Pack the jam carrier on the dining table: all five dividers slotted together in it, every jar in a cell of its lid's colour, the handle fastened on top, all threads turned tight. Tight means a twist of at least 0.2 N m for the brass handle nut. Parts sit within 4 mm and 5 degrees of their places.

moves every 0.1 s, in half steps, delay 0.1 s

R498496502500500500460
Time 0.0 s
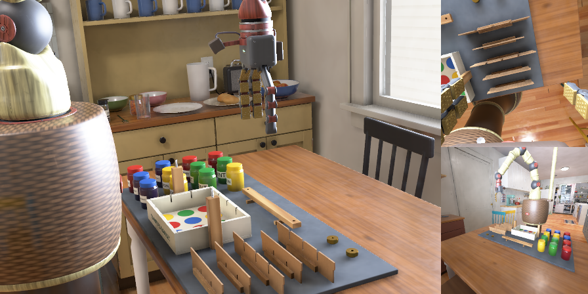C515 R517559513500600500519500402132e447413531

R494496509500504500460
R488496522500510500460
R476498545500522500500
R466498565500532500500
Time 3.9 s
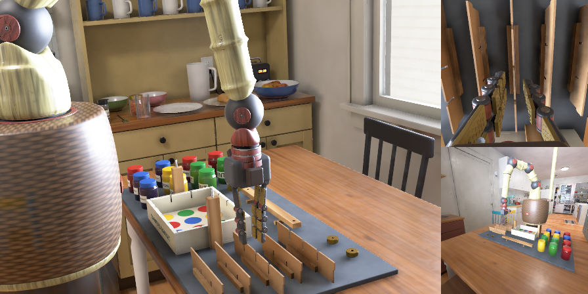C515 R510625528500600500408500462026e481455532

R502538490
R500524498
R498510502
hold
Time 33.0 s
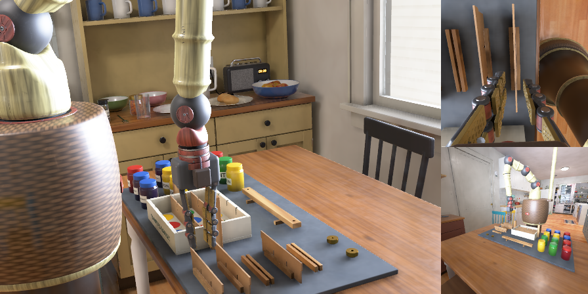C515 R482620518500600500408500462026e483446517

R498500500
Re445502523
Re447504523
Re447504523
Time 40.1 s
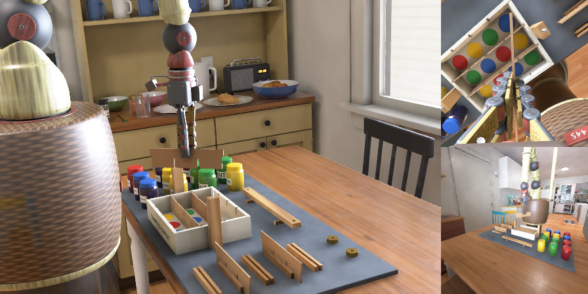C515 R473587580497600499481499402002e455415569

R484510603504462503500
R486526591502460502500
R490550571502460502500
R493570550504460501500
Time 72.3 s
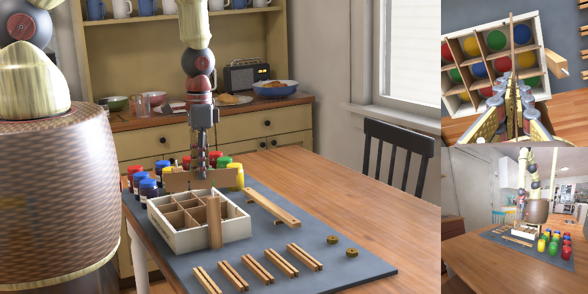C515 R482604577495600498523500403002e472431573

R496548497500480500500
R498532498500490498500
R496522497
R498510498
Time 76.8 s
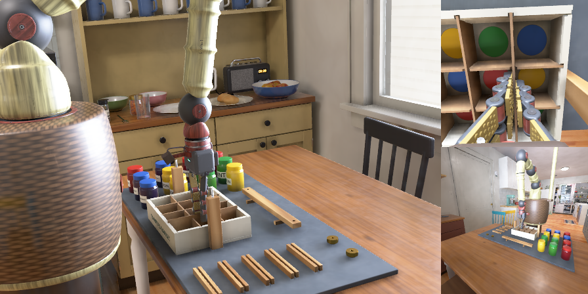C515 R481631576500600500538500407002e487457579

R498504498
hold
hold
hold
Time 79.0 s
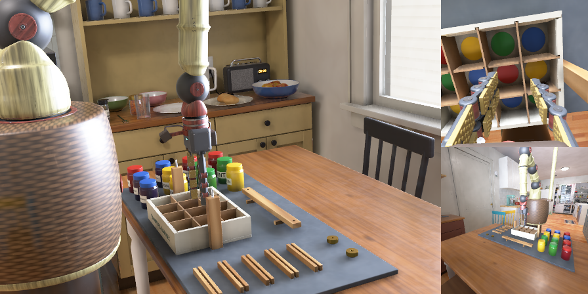C515 R481617583501600499525499403052e477443582

R501492553502516500500
R504494547502512500500
R503494543502512500500
R500494535
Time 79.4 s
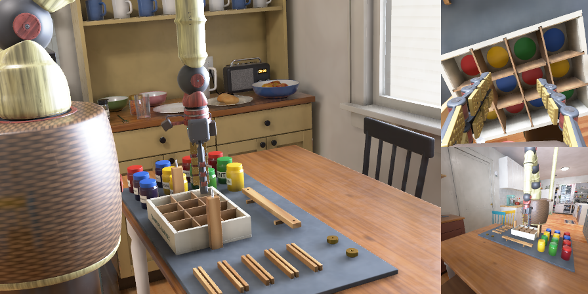C515 R481615595500600500512499401066e472441590

R499496526500506500500
R498496522500506500500
R500496520500506500500
R501496518500506500500
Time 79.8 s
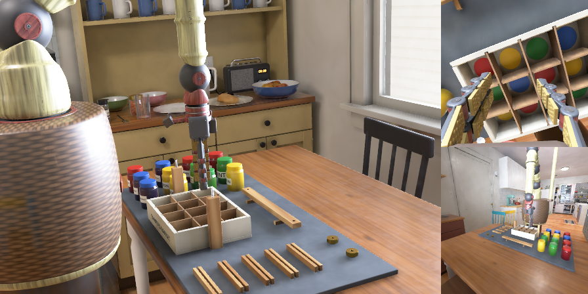C515 R481615602500600500507500400066e470441595

R501498518500506500500
R499498520500506500500
R498496522
R499496520498506498500
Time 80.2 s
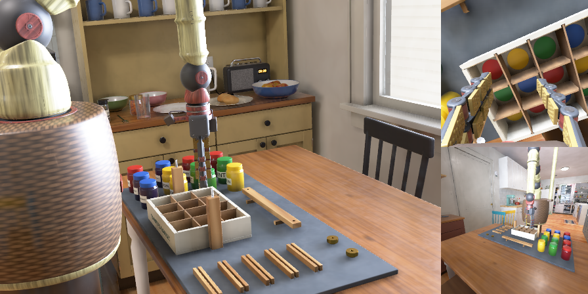C515 R482615606500600500503500400066e469441598

R501496531498508498500
R501498563500516500500
R501498596500524500500
R499498611500528500500
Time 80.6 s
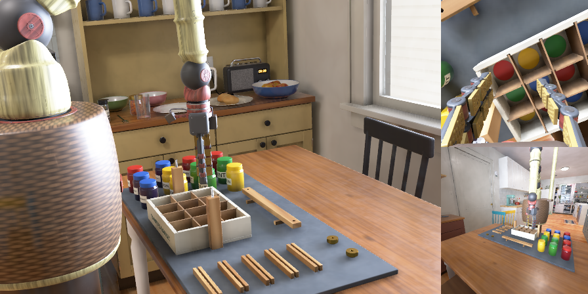C515 R482614614500600500496500400066e466442603

R500496614500530498500
R503496610502530498500
R502496604502528500500
R501496587502522500500
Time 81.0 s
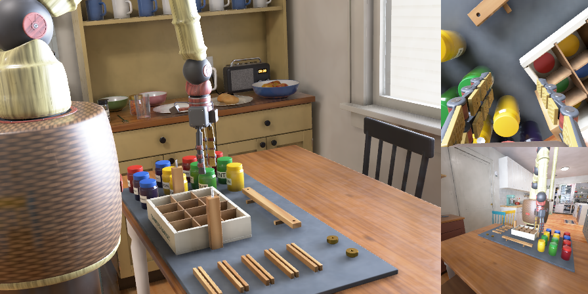C515 R482615638501600499475499403066e458445614

R500496569502518500500
R500496545502512500500
R499496526502508498500
hold
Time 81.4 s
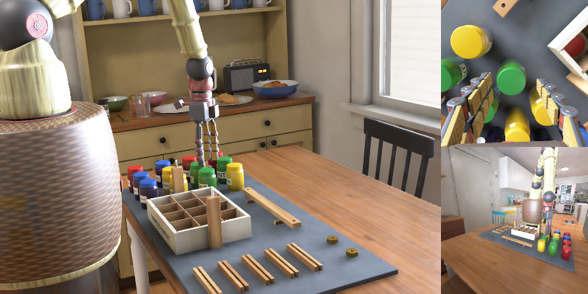C515 R483615654500600499462499407066e455449621

R498496500
hold
hold
R496508497
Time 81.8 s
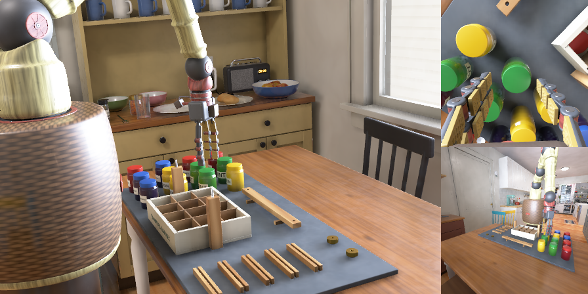C515 R483615655501600500461500408066e454449621

R495518495
R495530495
R497532495
R497528495
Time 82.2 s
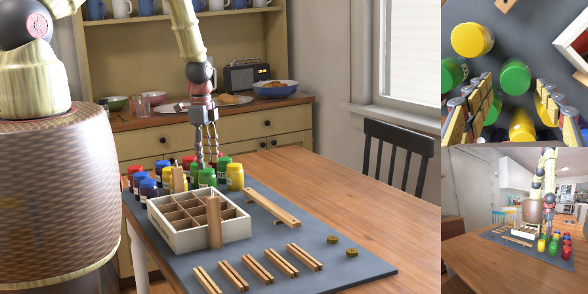C515 R482619655501600499461500408066e455452623

R498516498
hold
R498498498
R496496497500500500480
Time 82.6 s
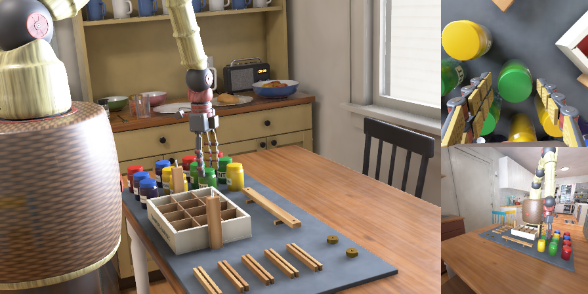C515 R482623655501600499461500408066e456456624

hold
R498498498
hold
hold
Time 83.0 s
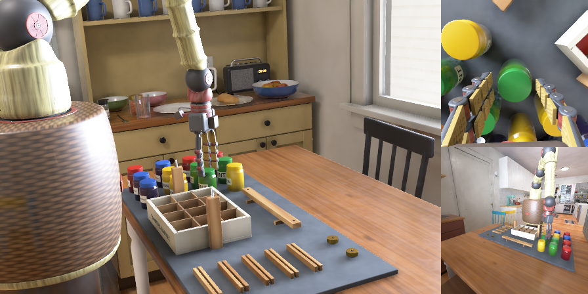C515 R482623655501600499461500408060e456456624

hold
hold
hold
R498484498502500500496
R498470498
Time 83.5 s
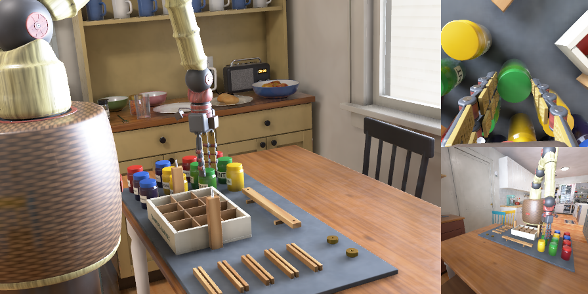C515 R482623654501600499461500408049e456456624

R500450500
R498436498
R498428498
R496432497
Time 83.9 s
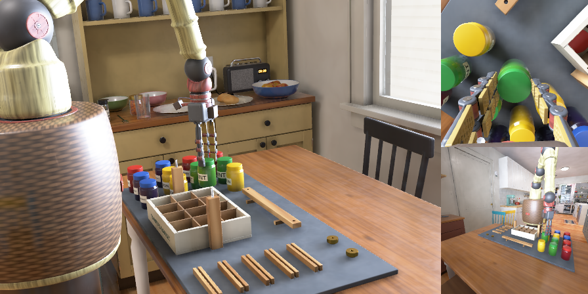C515 R482614654501600500461500408048e454449621

R498446500
R498464498
R500482498
hold
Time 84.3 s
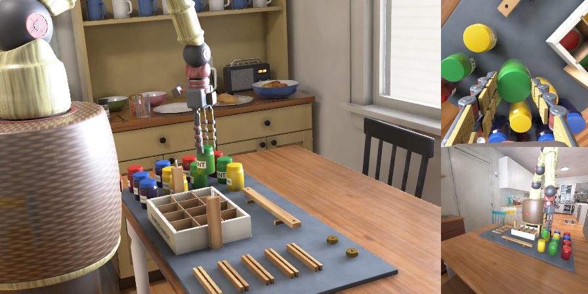C515 R482605654501600500461500408048e451441617

hold
R498494498
hold
hold
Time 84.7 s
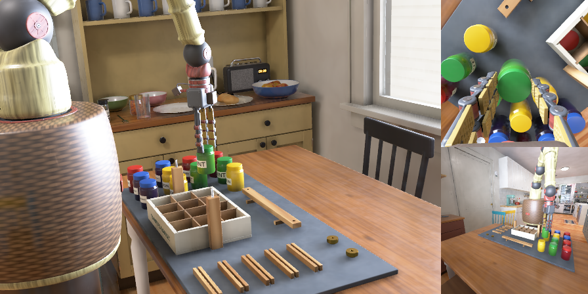C515 R482604655500600500461500408048e451441617

R496494497
hold
hold
hold
R496494479
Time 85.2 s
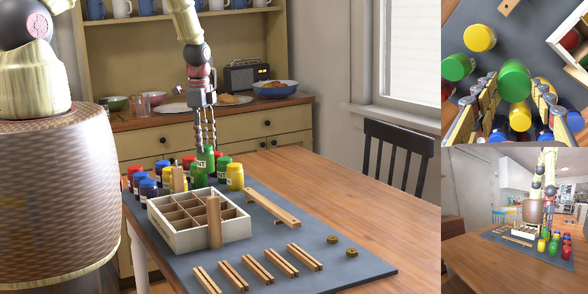C515 R482604654501600500461500408048e451441617

R493494456
R489494425
R485496400
R482496385498500500500
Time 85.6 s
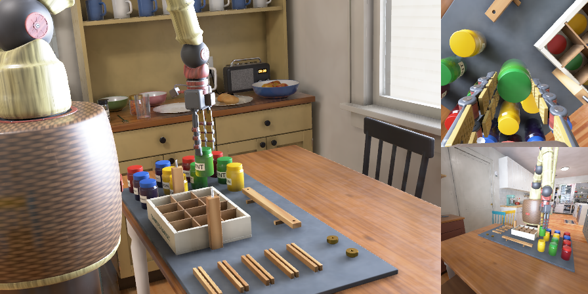C515 R480604644501600500461501408048e452438614

R480496383
R482496385
R482496383
R482494383
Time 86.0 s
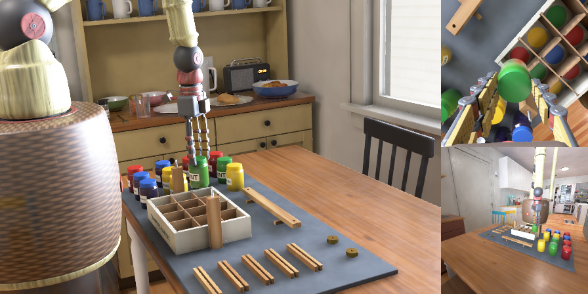C515 R477604620501600500461501408048e456433604

R482496385
R485494400
R487494414
R488494419
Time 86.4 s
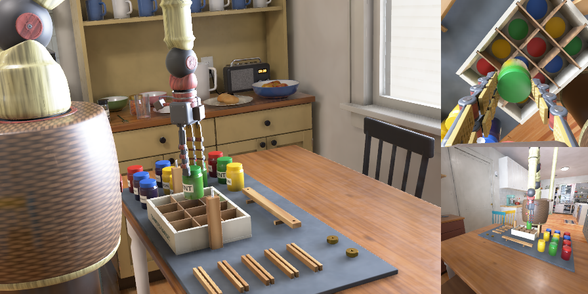C515 R474604598501600501461501408048e462431592

R486496406
R484496394
R483496389e470506407
R483494398
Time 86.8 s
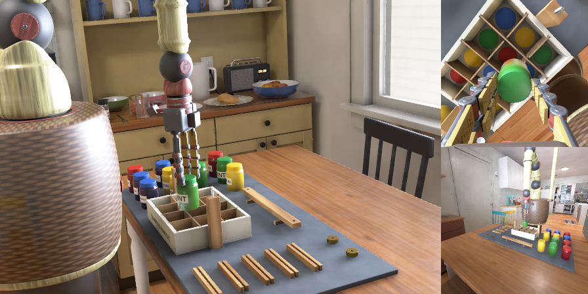C515 R471604579501600500461501408048e460431576

R488498417
R492502440
R497510469
R500512490
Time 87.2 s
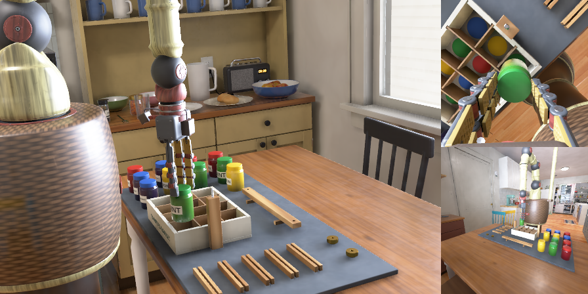C515 R469605564501600500461500408048e456432561

R500506500
hold
R498496498
hold
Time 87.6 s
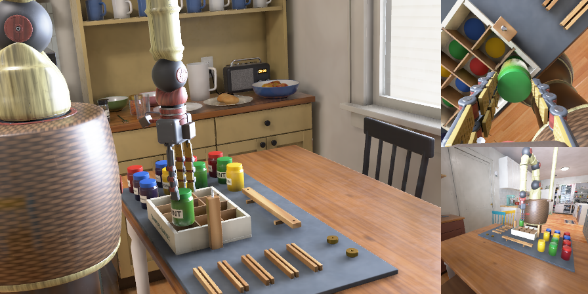C515 R469607564501600499461500408048e455434561

hold
R498500498
R500506498500500502500
R500514498
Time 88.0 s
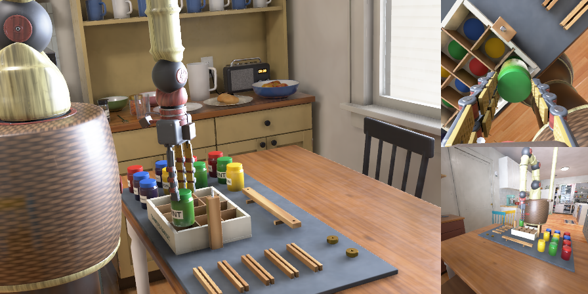C515 R469607563501600499461500408048e456434560

R500522498
R496530497
R496534497
R496534497
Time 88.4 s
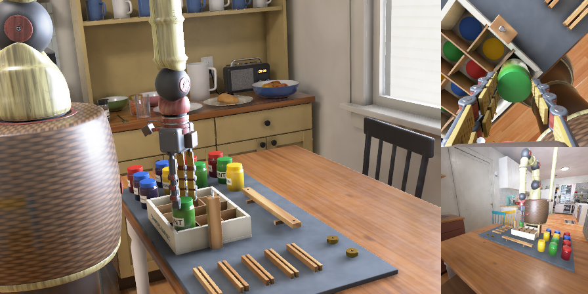C515 R470613563500600499461499408048e458439561

R498532498
R498524498
R498516498500500498510
R498506498500500498509
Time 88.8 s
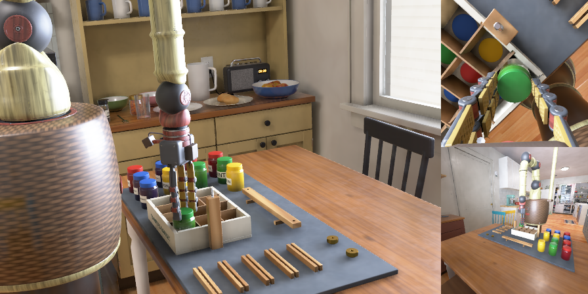C515 R470620563500600499461499408048e458447561

R498500498500500500500
R498498498
hold
hold
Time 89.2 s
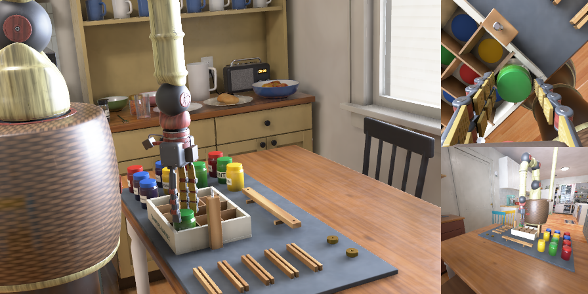C515 R470621563500600499461499408058e457448561

hold
hold
hold
hold
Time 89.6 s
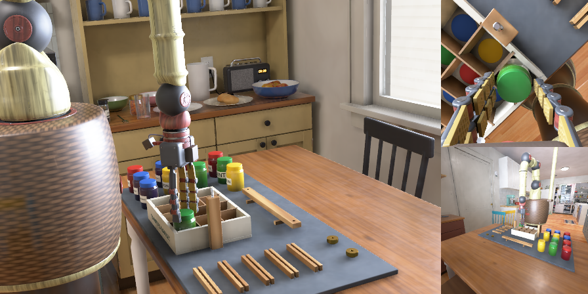C515 R470621563500600499461499408058e457448561

R498500498
hold
hold
hold
R498478498
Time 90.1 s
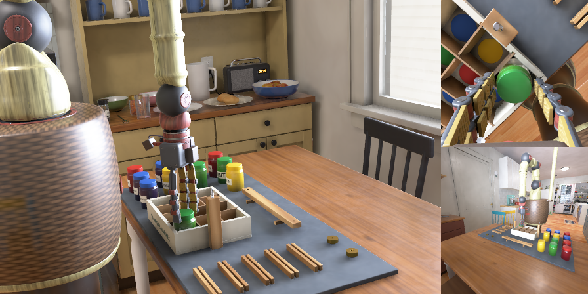C515 R470621563500600499461499408058e457448561

R498456500500500500508
R499424508
R495408517
R493410539
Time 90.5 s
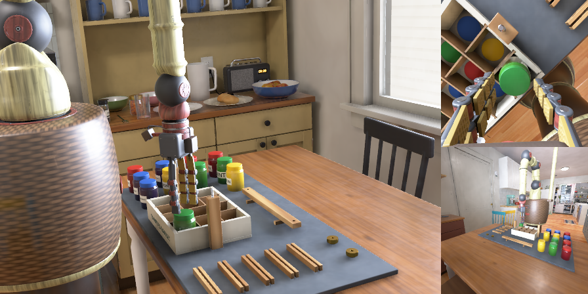C515 R470613564500600499461499408058e457440561

R489426561
R487448583
R484468601
R483488609
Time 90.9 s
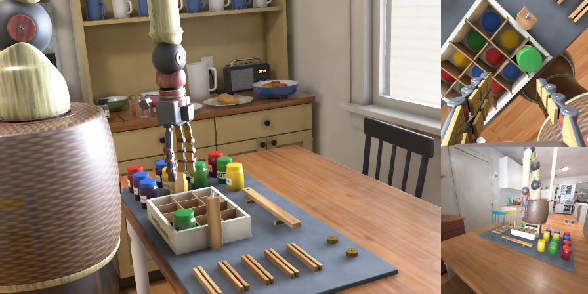C515 R469597576500600499461499408066e455424571

R483498611
R481502608
R479504610e483512584
R479504610e476514579
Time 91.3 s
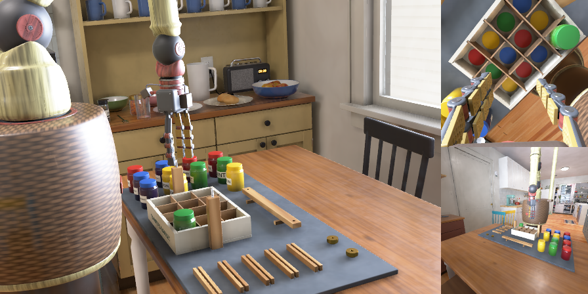C515 R466595599500600498461498408066e451422590

R482500615
R482502615
R482508615
R485526609
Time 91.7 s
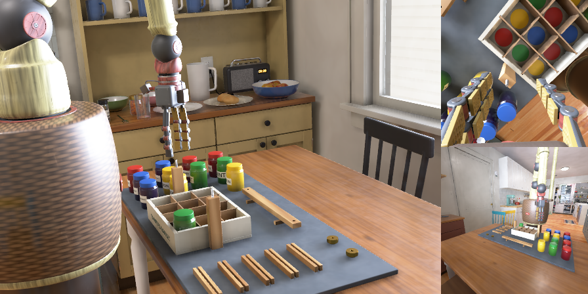C515 R463596623500600498461498408066e445425604

R487548599
R489564573504500501500
R494570544
R497558518
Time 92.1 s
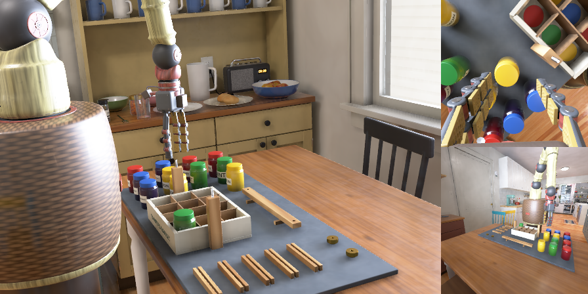C515 R460605643500600498461498408066e442435618

R497538504
R498518500
R496506497
hold
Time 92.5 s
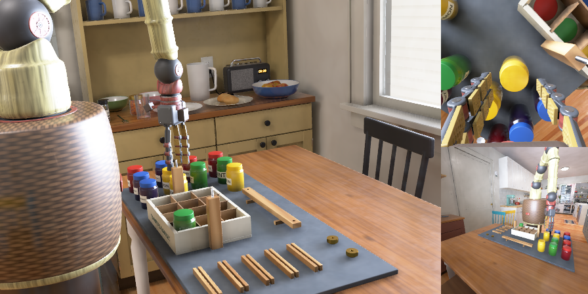C515 R460614646500600499461499408066e444443623

R498498498
hold
R498504498
R498512498
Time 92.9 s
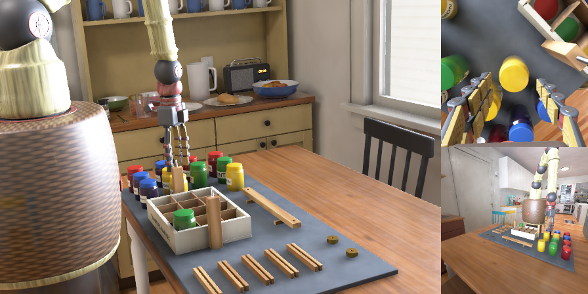C515 R460615646500600500461500408066e444444623

R498524498
R500532500
R498530500
R498520498
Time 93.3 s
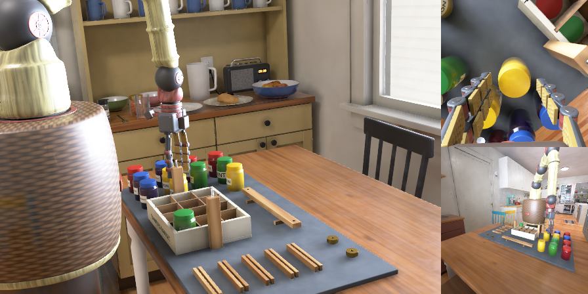C515 R460621646500600499461499408066e446448625

R498508498
R499502496
hold
R498496498500500498480
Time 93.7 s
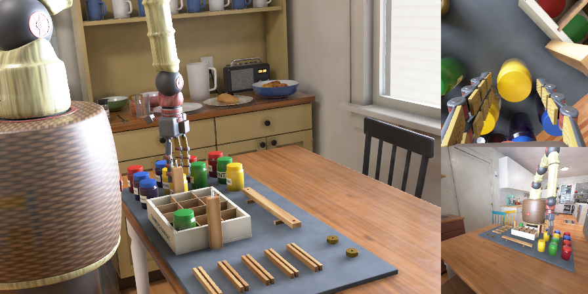C515 R460623646500600500461500408066e446451626

hold
R498498498
R498498498
hold
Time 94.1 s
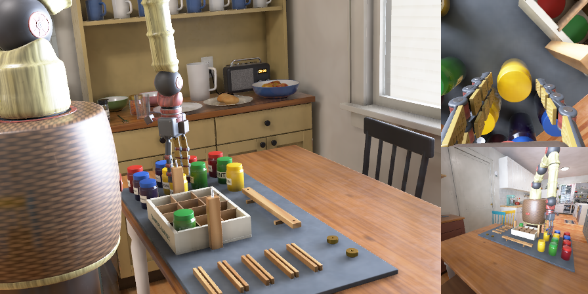C515 R460623646501600500461500408060e446451627

hold
hold
hold
R498484498500500500496
R498470498
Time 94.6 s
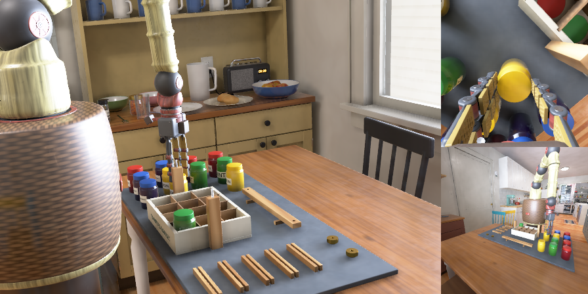C515 R460623646500600500461500408048e446451627

R500450500
R498434498
R498422498
R498420498
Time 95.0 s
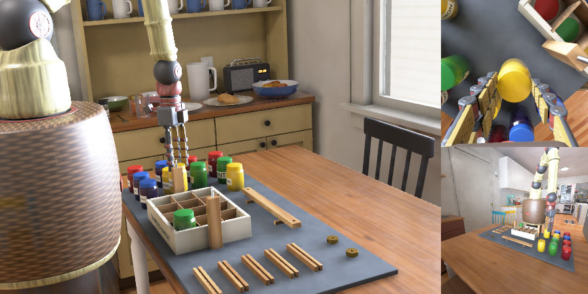C515 R460613646501600500461500408048e444444623

R498424498
R498430500
R498448500
R498464500
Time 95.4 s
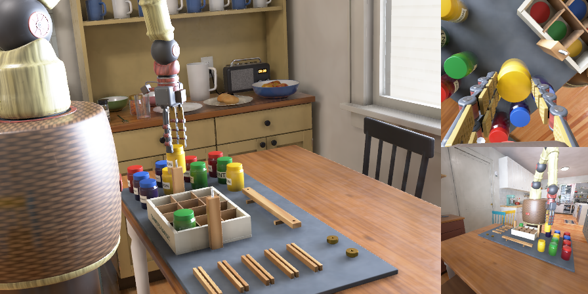C515 R460599646501600500461500408048e439432616

R498480498
hold
hold
hold
R499478496
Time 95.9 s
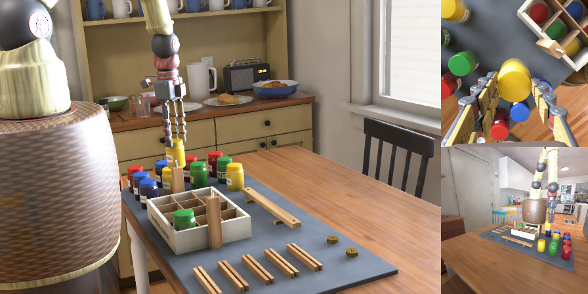C515 R460596646500600500461500408048e437429614

R499458492
R506432477
R510418457
R520424432
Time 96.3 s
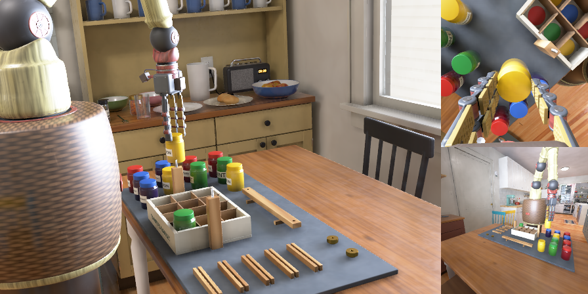C515 R460589644501600500461500408048e435423609

R526444411
R530468398
R532484396
R531494394
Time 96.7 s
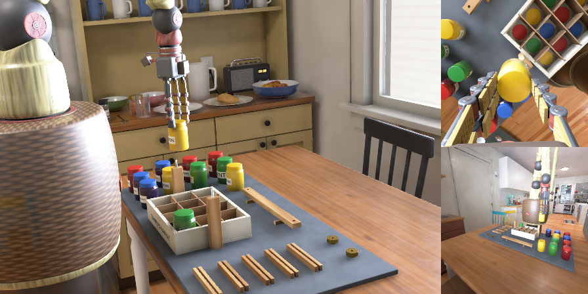C515 R465577628500600501461501408048e435413593

R529496391
R530496389
R531496390
R531498390
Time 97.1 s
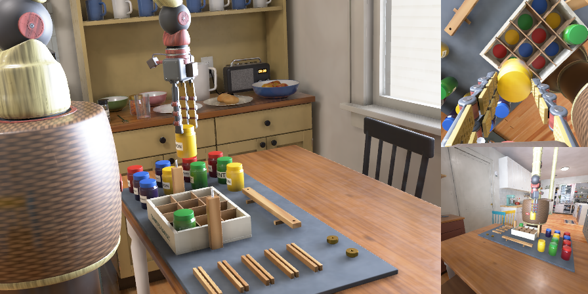C515 R472577606500600500461500408048e440410581

R531502392
R531514394
R530528400
R525554415
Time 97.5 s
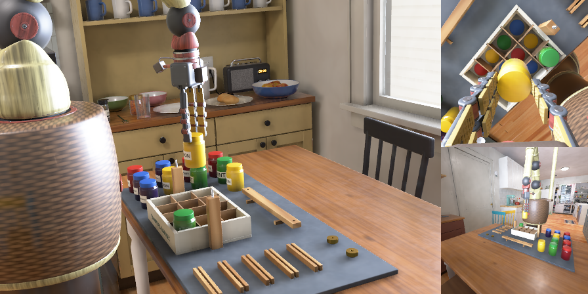C515 R479578584500600500461501408048e446410569

R520576434
R511590459
R506588479
R499572492
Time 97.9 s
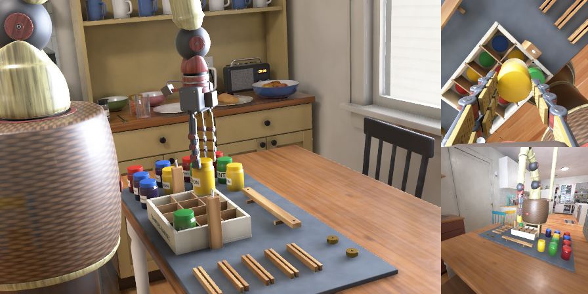C515 R484593570500600500461500408048e462421564

R497552495
R496534497
R496520497
R498508498
